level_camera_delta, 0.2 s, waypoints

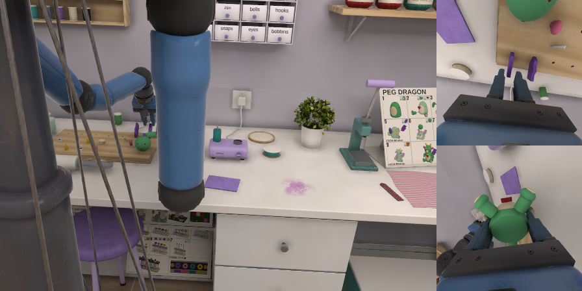R -149 506 1161, -13 54 83, -1 84 -55, 72. L -257 536 1369, 2 91 42, -100 0 4, 23. Base. Camera 626, 1 42 91, 100 -4 0

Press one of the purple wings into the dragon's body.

R500499500500500500490 L500524499500500500500 B500500500
